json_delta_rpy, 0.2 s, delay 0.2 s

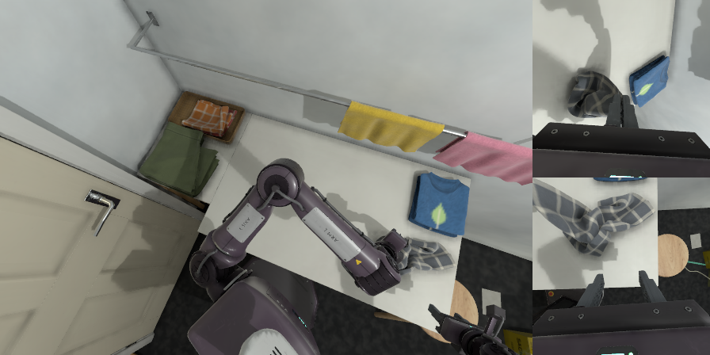R 444 -310 183, 26 14 -96, 46 -89 0, 56. L 501 -83 178, 58 -11 -81, 81 5 58, 2. Base. Camera 229 97 988, 16 29 -94, 73 -68 -9

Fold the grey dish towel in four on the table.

{"left": {"position": {"x": 4.6, "y": 25.5, "z": 15.7}, "rotation": {"roll": 0.4, "pitch": -4.8, "yaw": -1.4}, "grip": 0.00}}
